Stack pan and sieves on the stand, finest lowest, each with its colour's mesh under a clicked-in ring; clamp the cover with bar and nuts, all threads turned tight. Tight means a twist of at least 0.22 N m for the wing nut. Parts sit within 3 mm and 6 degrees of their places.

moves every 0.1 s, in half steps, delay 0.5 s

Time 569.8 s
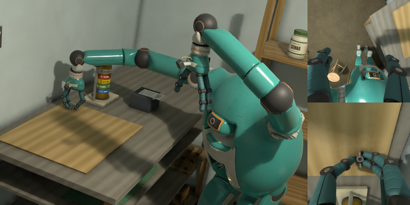C523 R443738764499600501406499535016t500484644i512518646m488516646e517675782 L553645606500600500445500584126t500575645i512426647m488426647e608621570

Rt500506500i500495500m500494500
Rt500506500i500495500m500494500
Rt500506500i500495500m500494500
Rt500500499i500497500m500499499
R500502500t500506497i500496498m500495497
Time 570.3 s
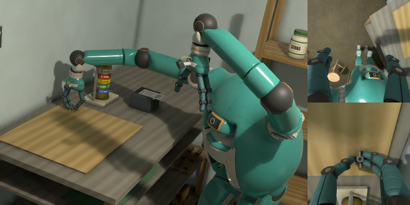C523 R443738764499600501406499535016t500483646i512516647m488516647e517675782 L553645606500600500445500584126t500575645i512426647m488426647e608621570

Rt500511495i500493497m500491496
R500502500t500515494i500491496m500488496
R500502500m500489496
R500504500
Ri500491496
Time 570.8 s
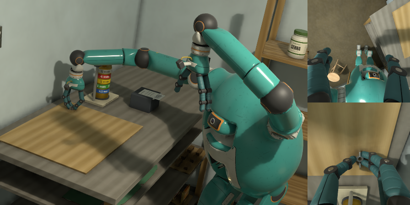C523 R443738764499600501406498535010t500486646i512513647m488513647e517675782 L553645606500600500445500584126t500575645i512426647m488426647e608621570

R500502500
hold
hold
R500486500
R500466500500498500500
